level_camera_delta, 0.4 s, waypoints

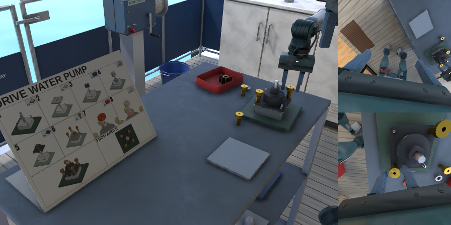R 434 547 1055, -1 100 0, -94 0 34, 38. L 335 242 614, 0 100 0, -9 0 100, 110. Base. Camera 1510, 0 53 85, 100 -1 0

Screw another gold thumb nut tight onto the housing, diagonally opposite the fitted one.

R500500500501389501500 B500500500
